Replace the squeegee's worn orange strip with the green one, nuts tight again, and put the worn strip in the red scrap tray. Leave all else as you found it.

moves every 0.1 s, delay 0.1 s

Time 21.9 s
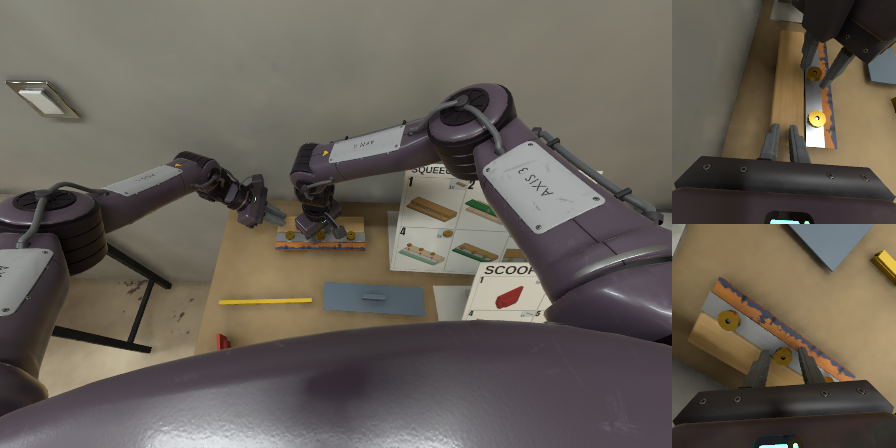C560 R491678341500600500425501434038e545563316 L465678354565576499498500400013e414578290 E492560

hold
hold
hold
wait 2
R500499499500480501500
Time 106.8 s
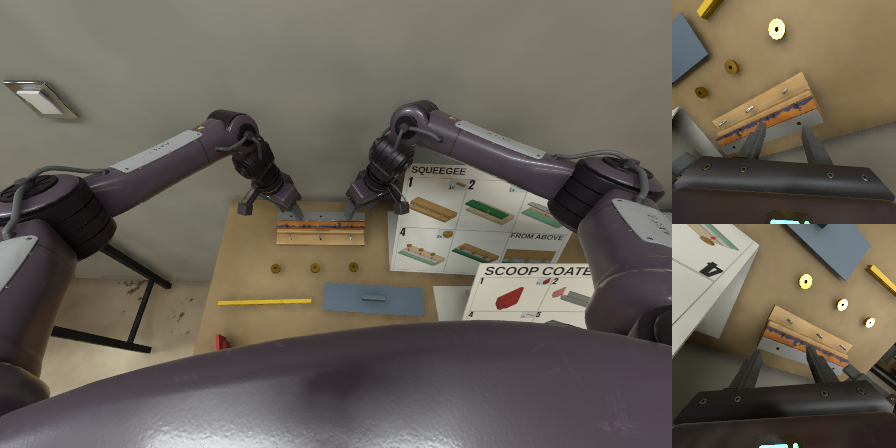C560 R517656346475597501430483430062e594577301 L473665350525597500433517573045e415574292 E492560

R510482481514448502500e520484494 L510498491514552497500
R509485481515448502500e519484493 L510498493515552497500
R509488480515448502500 L510498496516552497500
R510489480515448502500 L509499497516551497500
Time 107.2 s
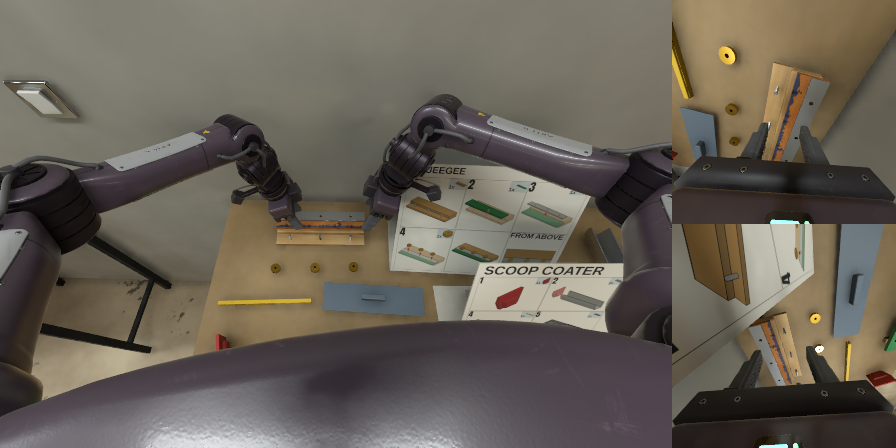C560 R521649338472596501503502400062e603570297 L478665347528596500507498600045e414569294 E492560

R510490481516448502500 L509499498516551497500e508485508
R509491481516448503500 L509498499516552498500
R509491481517449503500 L509498500517551497500
R510490481518449502500 L509499499518551497500
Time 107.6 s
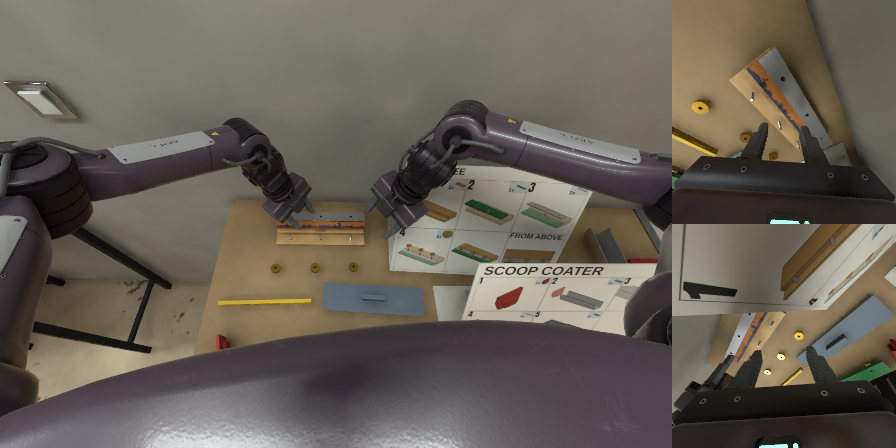C560 R526645330467595500572525435062e611565291 L482665347532595499575476562045e417563297 E492560

R509490480518449502500 L508498499519551497500
R509492480519449502500 L508498501519551497500
R509495480519449502500 L508498503519550497500
R510497481520450502500 L508498506520550497500
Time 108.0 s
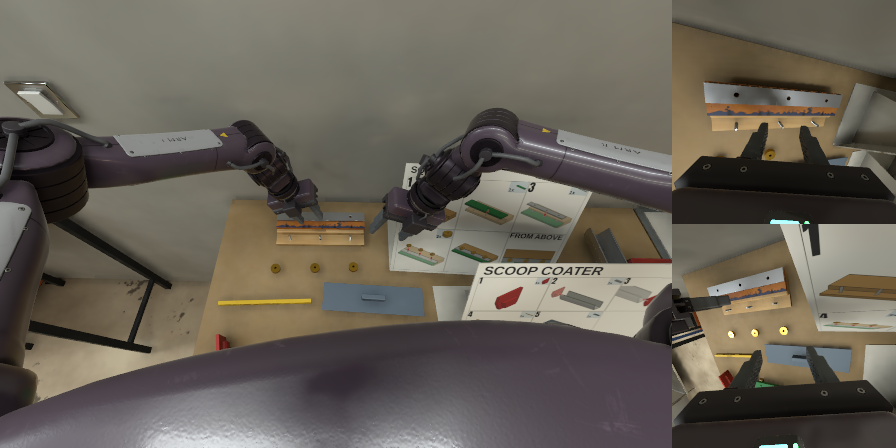C560 R530642322464593501593535513062e618561283 L486665347536593499592465483045e421557299 E492560

R509500481520450503500 L507498508520550497500
R509502480521450502500 L507498510521550497500e513501504
R509502481521451502500e510491484 L506499511521549497500e512506502
R508502483519455502500 L505499509519544497500e511506502
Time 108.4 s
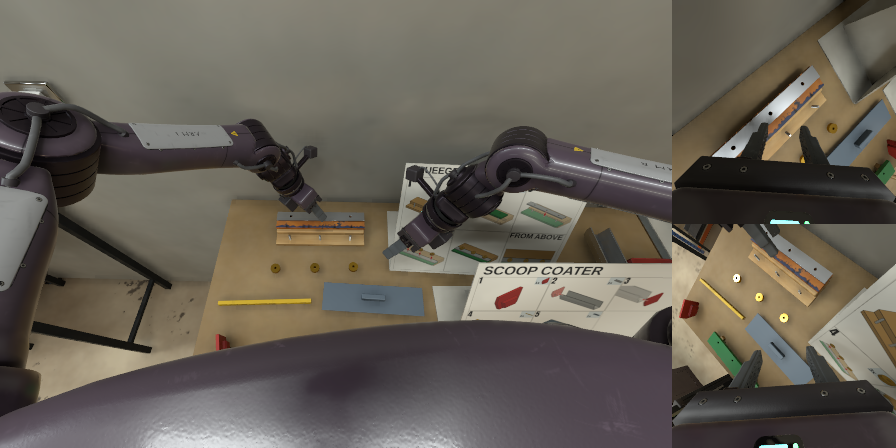C560 R534642314461592501553522582062e623557274 L489664352539592499550478416045e426555301 E492560

R507502486517462502500 L505498508517538497500e511504502
R505502488512473501500 L503499505513527498500e508504502
R503500493508484500500 L502499503508516499500e506505501
R500500496504492500500
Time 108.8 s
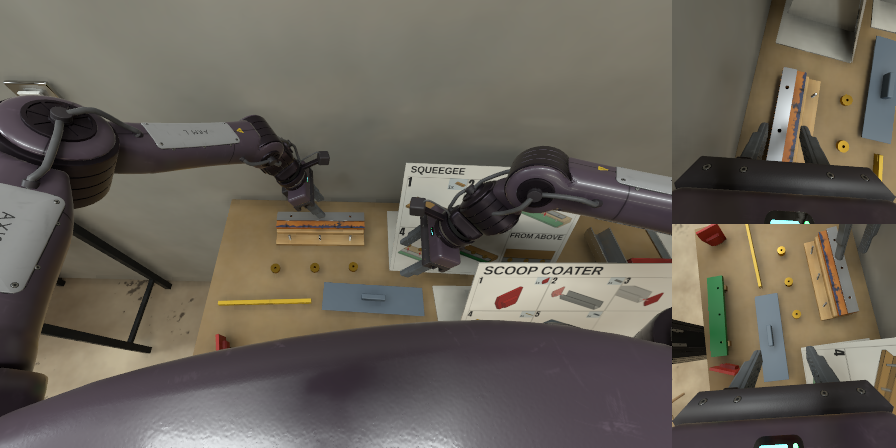C560 R537643309458591501506502600062e625555269 L492664356542591499502498400045e428557301 E492560

L499499499501502500500
R499499499
hold
L499500498
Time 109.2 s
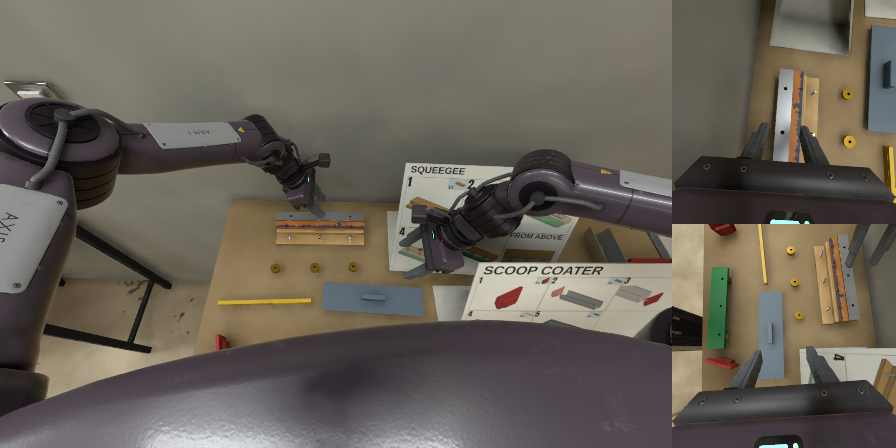C560 R538643308458591501501500600062e626555269 L492664356542591499497500400045e429556301 E492560

L499504499
L499509499
L500515499
L500520499
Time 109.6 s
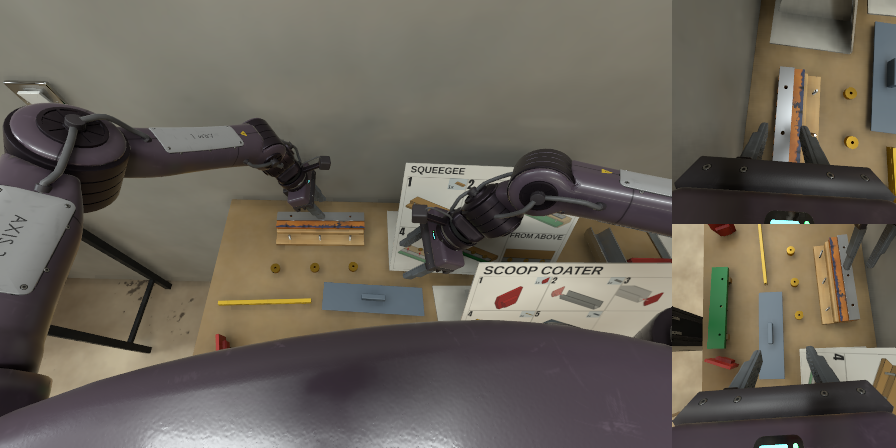C560 R538643308458591501502500600062e626555269 L492668356542591499498500400045e430560301 E492560

L500519499e510522498
L499516499
L498511499500499500500
L499505498
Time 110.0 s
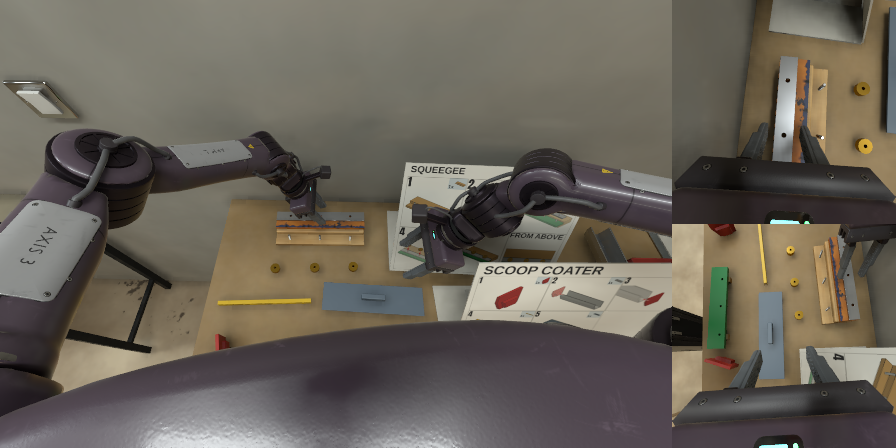C560 R538643308458591501502500600062e626555269 L492675356542591499498500400045e433566300 E492560

hold
hold
L499499499500500500471
hold
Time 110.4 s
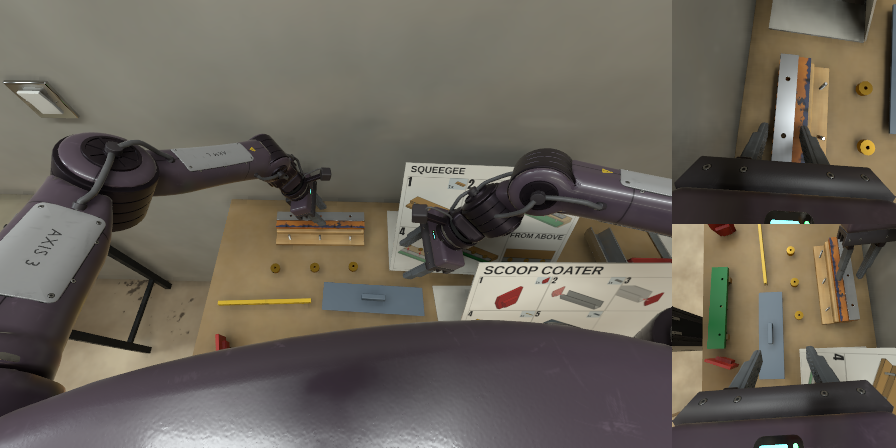C560 R538643308458591501502500600062e626555269 L492676356542591499498500400045e434567300 E492560

hold
L499500498
hold
hold
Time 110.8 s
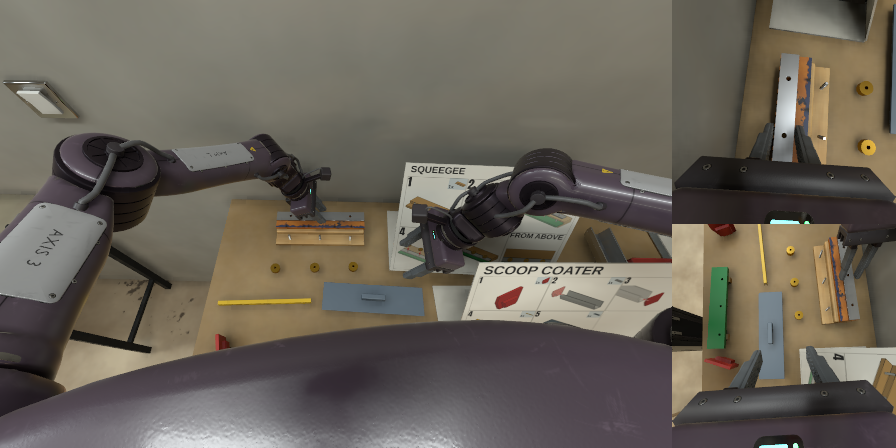C560 R538643308458591501502500600062e626555269 L492676356542591499498500400028e434567300 E492560

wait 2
L499497498
R498500499 L499495498
R495501502 L499489499
R491503507 L498483497500498500500
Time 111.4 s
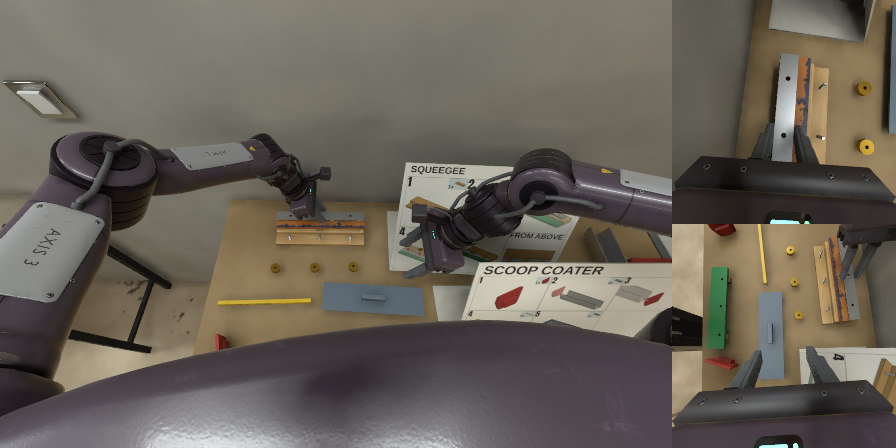C560 R537643308458591501502500600062e625556270 L492675356542591499498500400027e432565300 E492560

R483507514 L495478490500494501500
R474511521 L492476482499490502500
R467514527 L488477474499484503500
R464515531 L485480466499479503500
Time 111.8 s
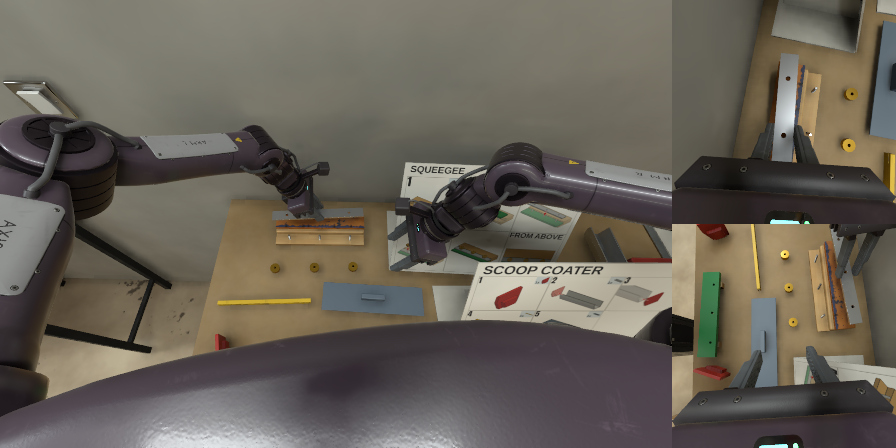C560 R528647316458591501502500600062e617562283 L490665351540592504511499401027e419557299 E492560

R463515532 L483481460499475502500
R463516532 L482482457500473502500
R463516532 L483484457500473501500
R464516533 L483485457500473500500
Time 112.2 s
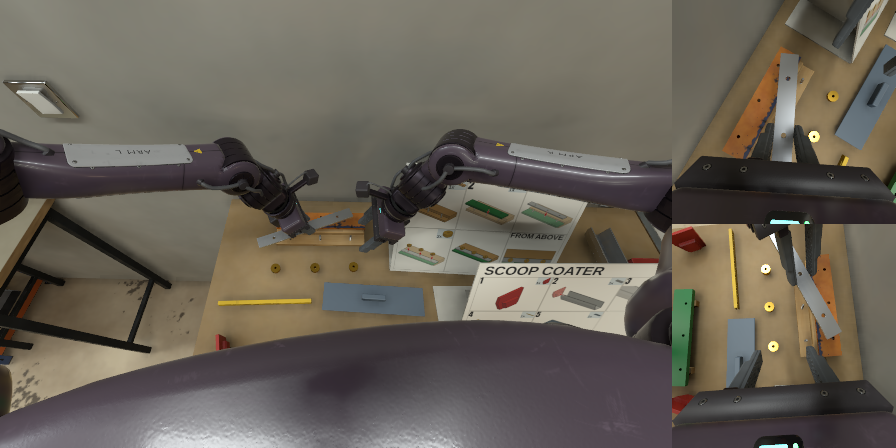C560 R513655331458591500501500600062e602569298 L482658334532593518548500412027e401554289 E492560

R464516533e455509527 L483484457501473499500
R464516532 L483484458502473499500
R467514529 L484487463502477498500
R473511525 L488489469502481498500
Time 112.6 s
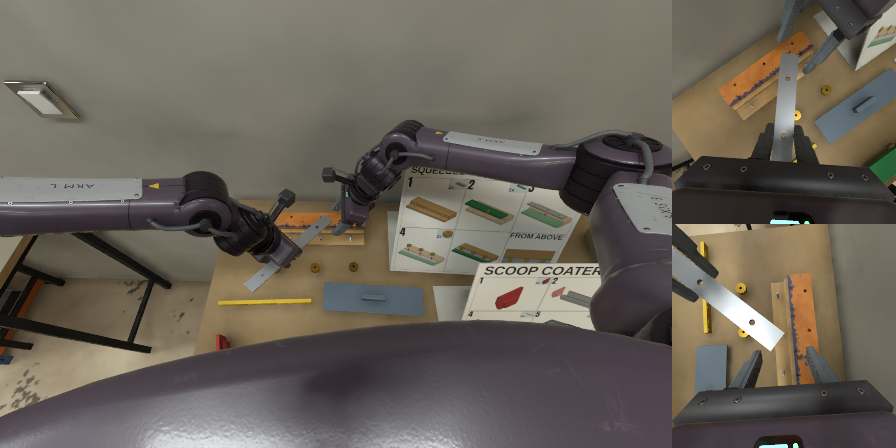C560 R497663346458591500501501600062e583574309 L475651316523592532579501439027e390554280 E492560

R482507518 L492492479502486498500
R490504510 L496495488501492499500
R497502504 L499498493500497500500
hold
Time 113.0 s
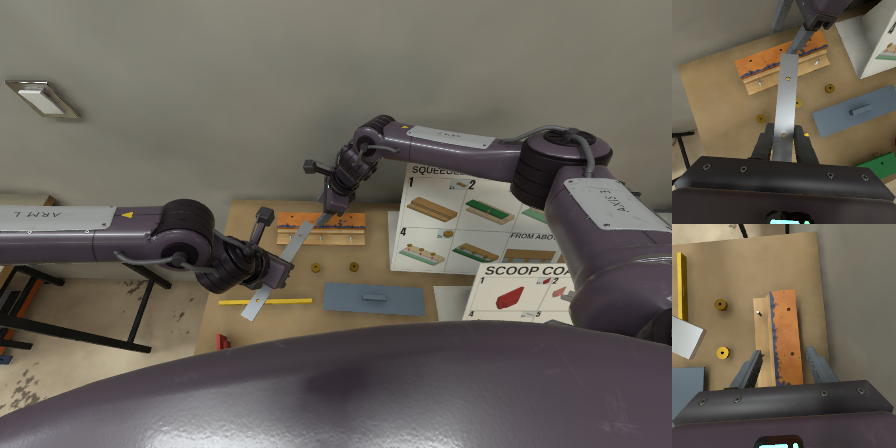C560 R489666353458591501502500600062e575575311 L471648308520591537589500454027e388555277 E492560

R501499499
L501499499
hold
hold
R501504499
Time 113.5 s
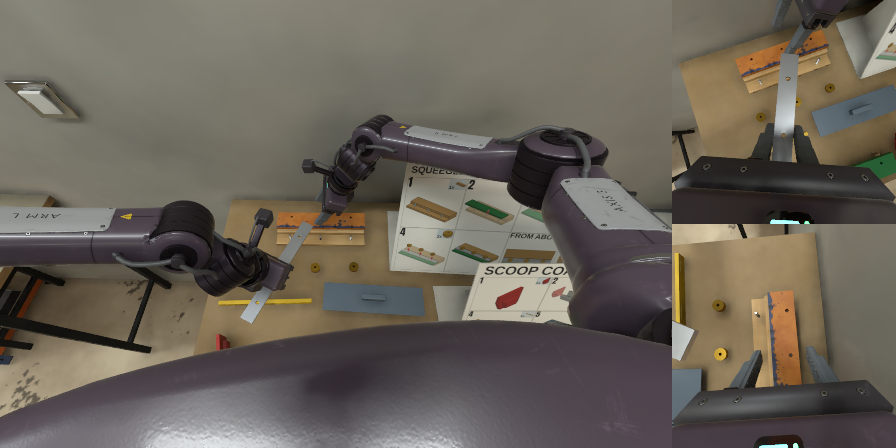C560 R489666353458591501502500600062e575575311 L471648308519591537589500454027e388555277 E492560

R501509499
R500515499
R500519499
R501520499
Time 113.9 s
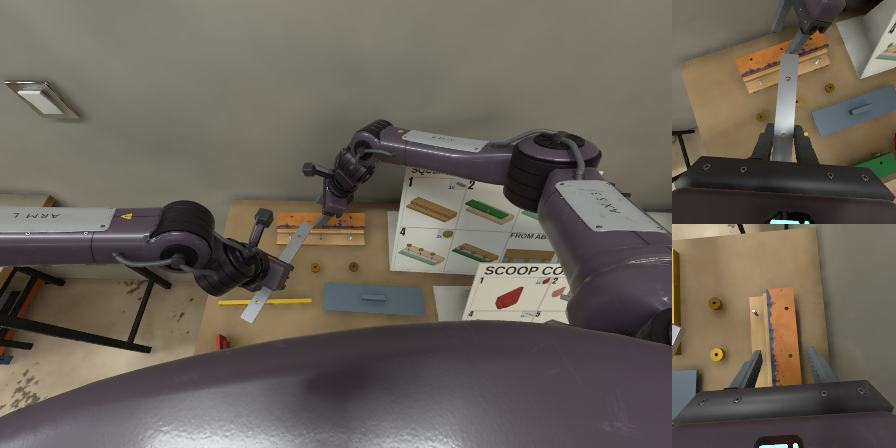C560 R489671354458591501502500600062e572578311 L471648308519591537589500454027e388555277 E492560

R500516499
R501511499
R501505498
R501501499
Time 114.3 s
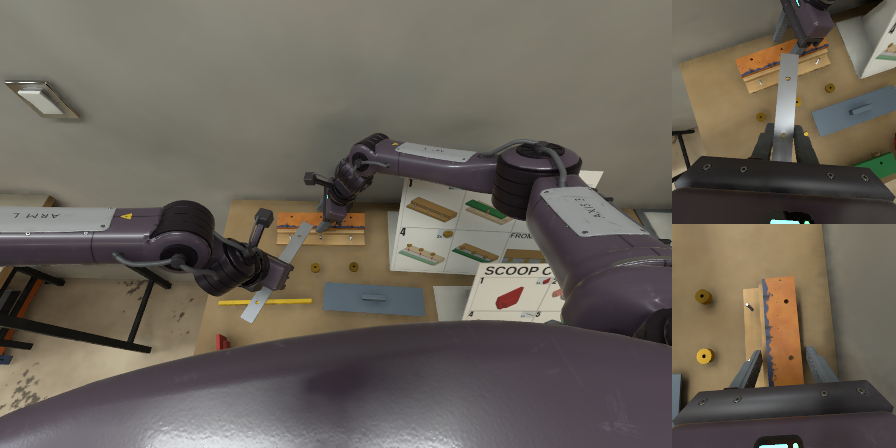C560 R489678354458591501502500600062e570580310 L471648308519591537589500454027e388555277 E492560

hold
hold
R500499499500500500474
hold
hold
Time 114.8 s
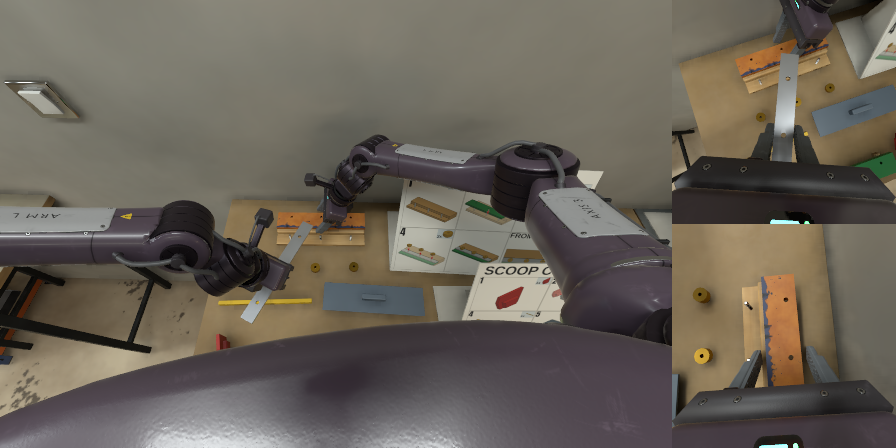C560 R489678354458591501502500600062e570580310 L471648308519591537589500454027e388555277 E492560

hold
hold
hold
hold
hold
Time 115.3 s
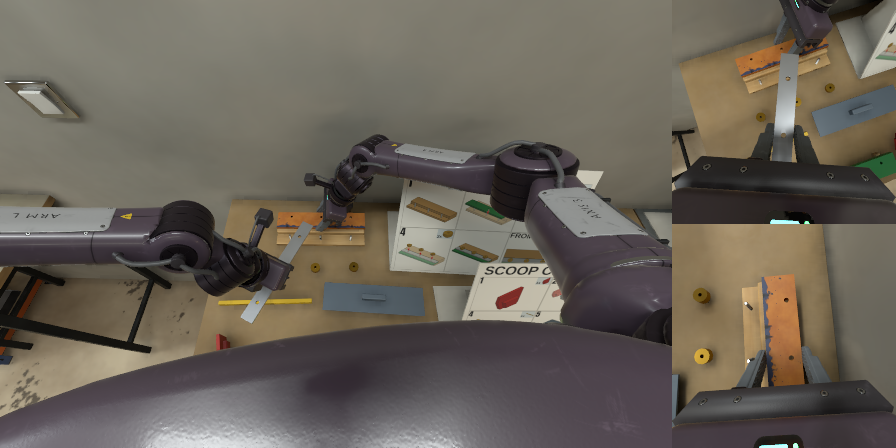C560 R489678354458591501502500600050e570580310 L471648308519591537589500454027e388555277 E492560

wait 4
R502499498
hold
hold
hold
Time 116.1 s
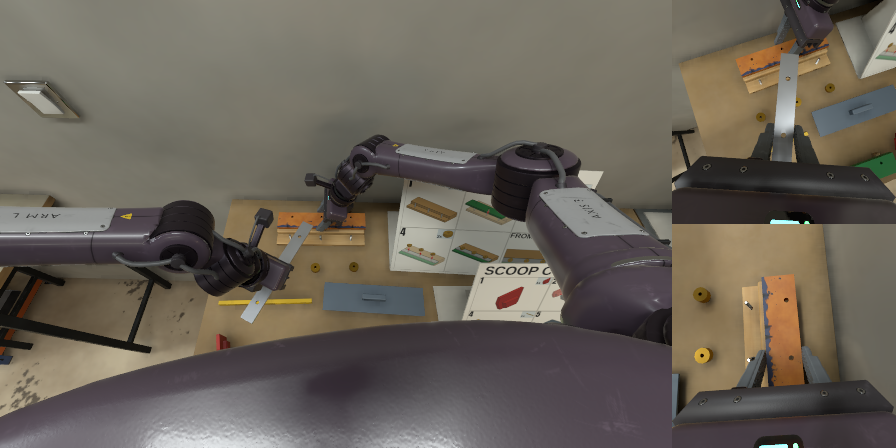C560 R490678353458591501502500600049e570580310 L471648308519591537589500454027e388555277 E492560

R500497499
R500494499
R501486499
R502477499
R503467499500502500500
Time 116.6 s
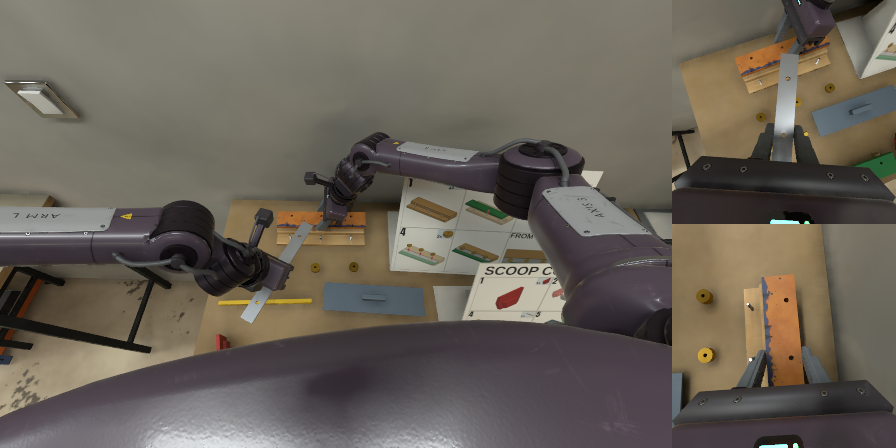C560 R490674353458591501502500600049e573578310 L471648308519591537589500454027e388555276 E492560

R504459498499504500500
R508453497499506499500
R510449497499508498500
R512448497499509498500
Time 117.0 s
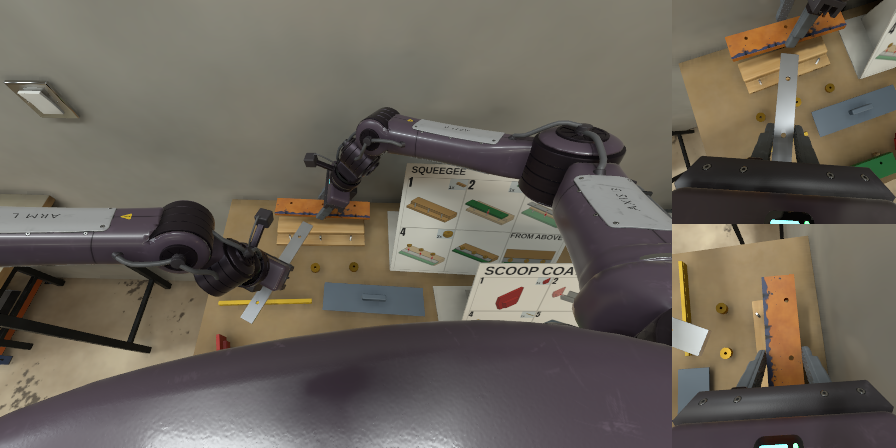C560 R492656353459591504509500600049e581569311 L471648308519591537589500454027e388555276 E492560

R512448497499510498500
R512448497499510498500
R512448497499510499500
R515450496500510499500
